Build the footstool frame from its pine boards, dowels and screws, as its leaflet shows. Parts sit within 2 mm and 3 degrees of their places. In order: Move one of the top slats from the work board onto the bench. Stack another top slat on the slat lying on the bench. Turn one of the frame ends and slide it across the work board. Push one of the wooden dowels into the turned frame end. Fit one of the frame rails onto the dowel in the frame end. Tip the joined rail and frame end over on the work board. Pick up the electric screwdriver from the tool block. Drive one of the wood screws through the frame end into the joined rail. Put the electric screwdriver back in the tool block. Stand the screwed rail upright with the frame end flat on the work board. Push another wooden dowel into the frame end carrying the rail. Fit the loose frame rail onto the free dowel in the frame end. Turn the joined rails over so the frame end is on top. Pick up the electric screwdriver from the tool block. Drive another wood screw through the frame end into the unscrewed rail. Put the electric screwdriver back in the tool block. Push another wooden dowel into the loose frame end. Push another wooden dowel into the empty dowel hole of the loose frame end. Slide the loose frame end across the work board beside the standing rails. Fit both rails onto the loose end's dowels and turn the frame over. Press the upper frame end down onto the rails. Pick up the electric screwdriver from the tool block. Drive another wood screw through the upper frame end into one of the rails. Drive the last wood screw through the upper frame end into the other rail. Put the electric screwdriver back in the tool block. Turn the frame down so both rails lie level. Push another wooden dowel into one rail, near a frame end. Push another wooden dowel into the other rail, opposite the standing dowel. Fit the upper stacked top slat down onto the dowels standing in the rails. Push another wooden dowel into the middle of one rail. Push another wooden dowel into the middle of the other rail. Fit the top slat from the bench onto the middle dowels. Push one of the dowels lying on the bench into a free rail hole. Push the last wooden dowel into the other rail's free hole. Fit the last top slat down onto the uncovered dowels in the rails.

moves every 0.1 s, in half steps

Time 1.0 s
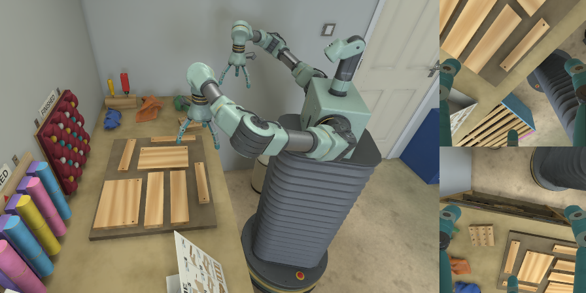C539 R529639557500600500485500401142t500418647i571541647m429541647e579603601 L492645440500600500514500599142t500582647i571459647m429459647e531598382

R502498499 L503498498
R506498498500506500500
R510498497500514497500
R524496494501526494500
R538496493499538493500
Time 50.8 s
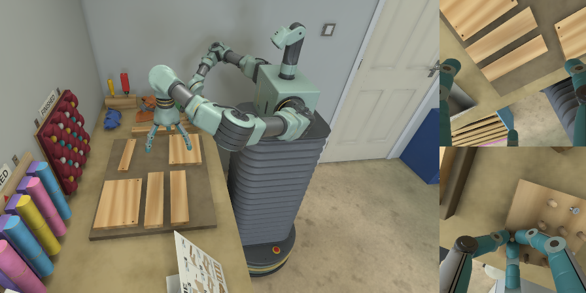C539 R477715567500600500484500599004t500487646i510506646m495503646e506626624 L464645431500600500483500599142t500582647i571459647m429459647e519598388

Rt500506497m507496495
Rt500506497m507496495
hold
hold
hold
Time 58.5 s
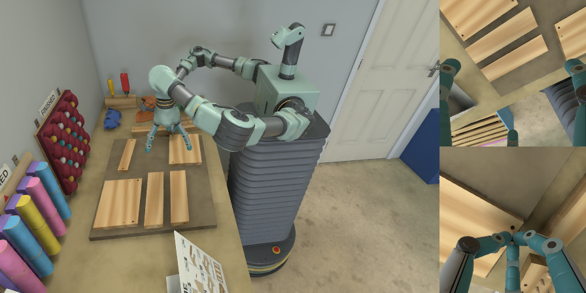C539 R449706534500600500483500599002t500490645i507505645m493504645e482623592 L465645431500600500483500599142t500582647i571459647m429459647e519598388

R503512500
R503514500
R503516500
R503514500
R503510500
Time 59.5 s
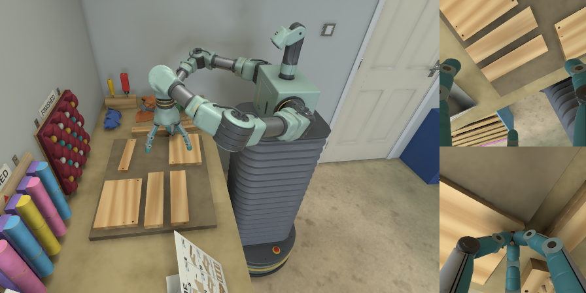C539 R449709533500600500484500599002t500490645i508505645m493504645e481625591 L465645431500600500483500599142t500582647i571459647m429459647e519598388

R507492502
hold
hold
hold
R503494500i487493492
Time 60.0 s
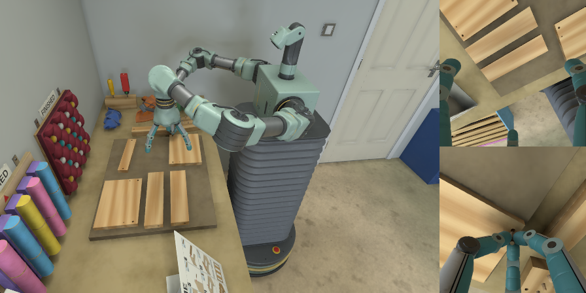C539 R449708534500600500483500599002t500490645i508505646m493505645e481624592 L464645431500600500483500599142t500582647i571459647m429459647e519598388

R502490499
R500488500
R500486500
R503486500
R503486500
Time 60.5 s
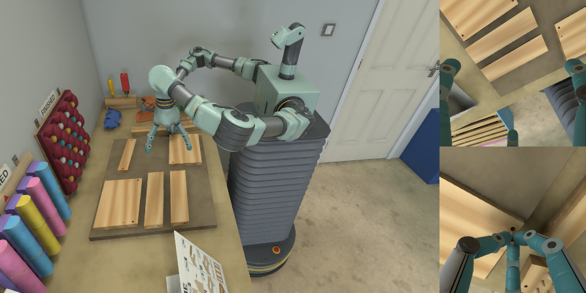C539 R449706534500600500483500599002t500490645i508505646m493505645e481623592 L464645431500600500483500599142t500582647i571459647m429459647e519598388

hold
hold
hold
R503500500t500511494m511493494
R503504500
R503508500
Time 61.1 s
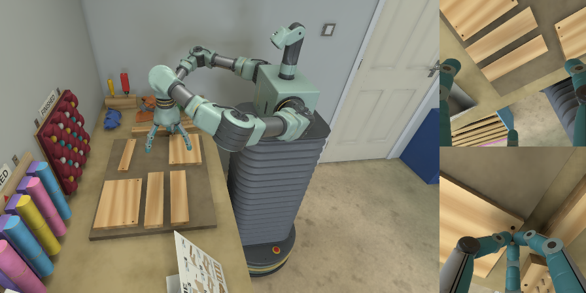C539 R449706534500600500484500599002t500490645i508505646m493505646e481623592 L464645431500600500483500599142t500582647i571459647m429459647e519598388

R503510500
R503512500
R503514500
R503514500
R503514500
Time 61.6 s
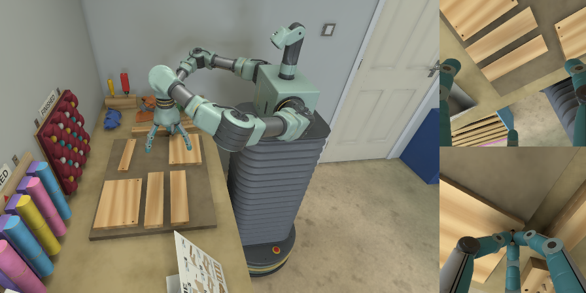C539 R449708534500600500483500599002t500490645i508505646m493505646e481625592 L465645431500600500483500599142t500582647i571459647m429459647e519598388

R503512500
hold
hold
hold
hold
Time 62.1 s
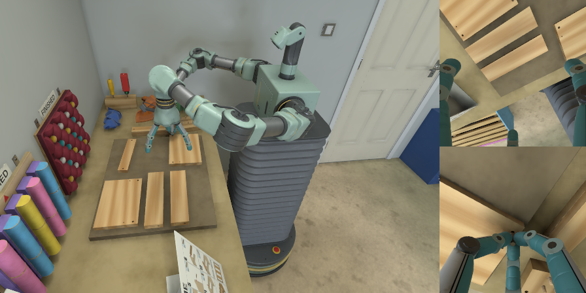C539 R449709533500600500484500599002t500490645i507506646m493505646e481625591 L465645431500600500483500599142t500582647i571459647m429459647e519598388

R506500501
R506494501
R506492501
Rt500510495i487491491m512492492
hold
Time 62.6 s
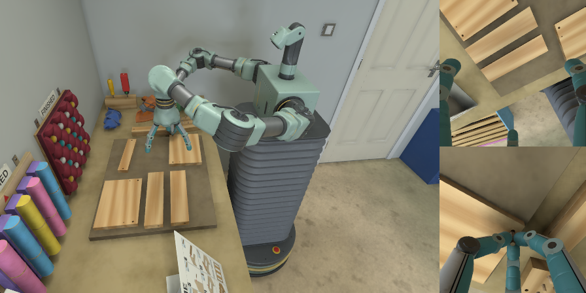C539 R449708534500600500483500599002t500490645i507506646m493505646e481625591 L464645431500600500483500599142t500582647i571459647m429459647e519598388

hold
hold
R503496500
hold
R501500502
hold
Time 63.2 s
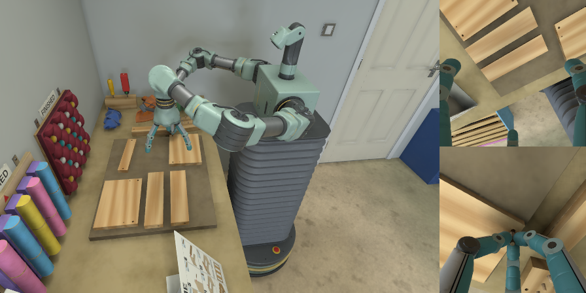C539 R449708534500600500483500599002t500490645i507505646m493505646e481624592 L464645431500600500483500599142t500582647i571459647m429459647e519598388

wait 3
R503498500
R503500500
R503504500
R503506500
hold
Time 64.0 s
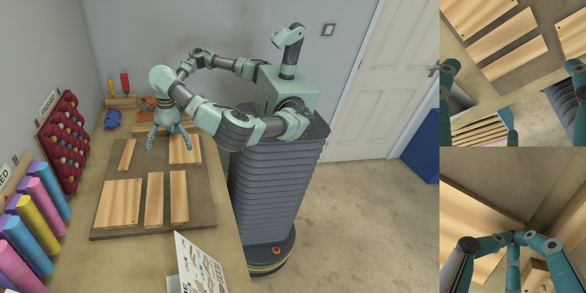C539 R449709534500600500484500599002t500490645i507505645m493505646e481625592 L465645431500600500483500599142t500582647i571459647m429459647e519598388

hold
hold
R503502500
R504500502i488491492
hold
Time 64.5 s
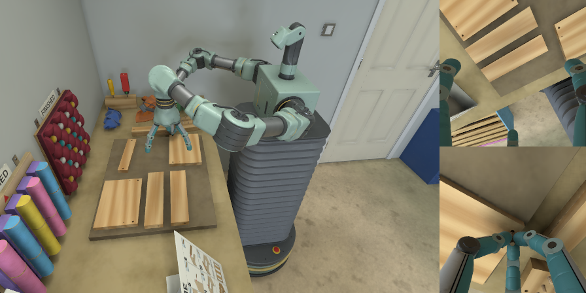C539 R449709534500600500484500599002t500490645i507505645m493505646e481625591 L464645431500600500483500599142t500582647i571459647m429459647e519598388

R506498501
R506498498
R503498498
R499496498
R498498501
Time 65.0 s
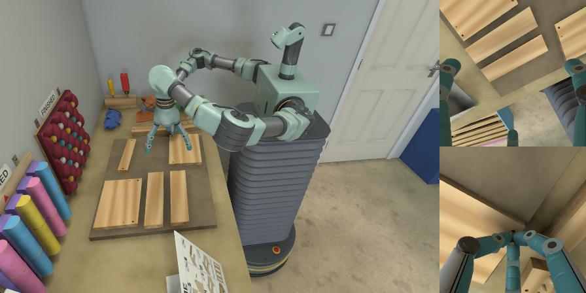C539 R449709534500600500484500599002t500490645i508505646m493505646e481625591 L464645431500600500483500599142t500582647i571459647m429459647e519598388

R498500501
R500502500
R503504500
R503502500
R503504500
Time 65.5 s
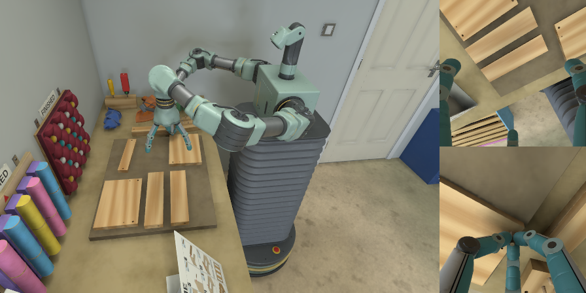C539 R449709534500600500483500599002t500490645i507505645m493505646e481625591 L465645431500600500483500599142t500582647i571459647m429459647e519598388

hold
R502506499
hold
R500506500
hold
R501504502
hold
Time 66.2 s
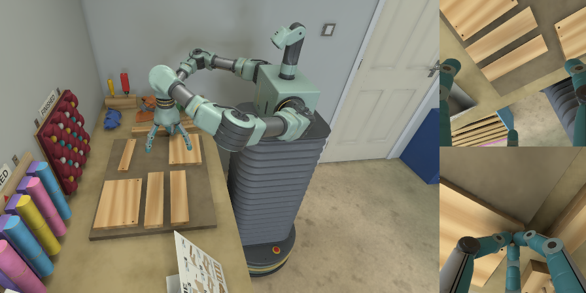C539 R449710534500600500483500599002t500490645i507505645m493505646e481626591 L465645431500600500483500599142t500582647i571459647m429459647e519598388

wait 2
R501500502
hold
R504498502
R503496500
R502498499
hold
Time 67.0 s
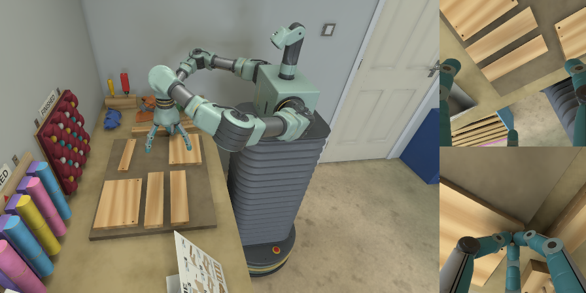C539 R449710534500600500483500599002t500490645i507505645m493505646e481626591 L464645431500600500483500599142t500582647i571459647m429459647e519598388

R502496499
R500496500
R499498498
R499502498
R502504499
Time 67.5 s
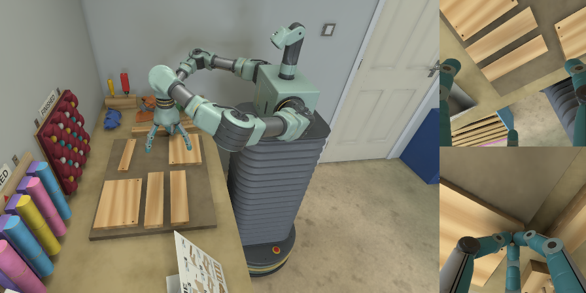C539 R448710533500600500484500599002t500490645i507505645m493505646e481626591 L465645431500600500483500599142t500582647i571459647m429459647e519598388

R502506499
hold
R503502500
R502500503
R501500502
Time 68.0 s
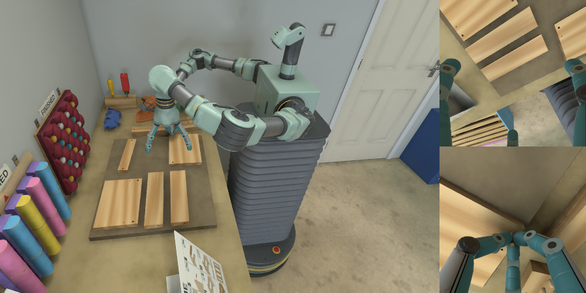C539 R448710533500600500483500599002t500490645i507505645m493505646e481626591 L465645431500600500483500599142t500582647i571459647m429459647e519598388

R501502502
hold
R503504500
R503506500
R502504503
R504502505
R504500502
R504502502
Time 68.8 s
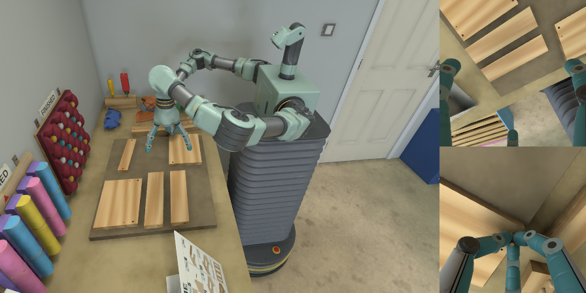C539 R448710533500600500483500599002t500490645i507505645m493505646e481626591 L465645431500600500483500599142t500582647i571459647m429459647e519598388

R504504502
hold
R504506502
R505504504
R508502504
R505502504t501510495i489491493
hold
